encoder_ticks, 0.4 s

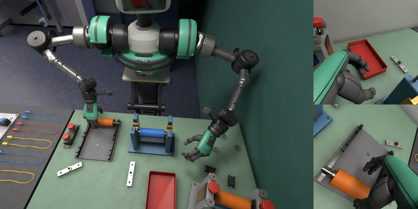R joints 73 85 -97 142 48 -67 68, 294 -237 93, -28 0 -96, 96 -2 -28, 66, tips 15 7 124, 24 87 126, 7 87 125, -10 40 66, -21 39 59. L joints 44 76 -55 107 106 -35 16, 474 220 172, -10 -63 -77, -99 16 0, 38, tips 15 -20 125, 24 -73 125, 6 -74 125, -10 -40 66, -21 -39 59. Torso joints 360. Base. Camera 775 98 849, -62 -3 -78, -6 100 1
2874,3019,942,3669,2594,1288,2817,66,15,7,124,24,87,126,7,87,125,-10,40,66,-21,39,59,2548,2914,1424,3263,3256,1645,2228,38,15,-20,125,24,-73,125,6,-74,125,-10,-40,66,-21,-39,59,360,0,0,2048

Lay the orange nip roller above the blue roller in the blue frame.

2853,3010,929,3660,2560,1302,2833,66,15,7,124,24,87,126,7,88,125,-10,40,66,-21,39,59,2547,2914,1424,3263,3256,1645,2228,37,15,-20,125,24,-72,125,6,-74,125,-10,-40,65,-22,-39,59,360,0,0,2048
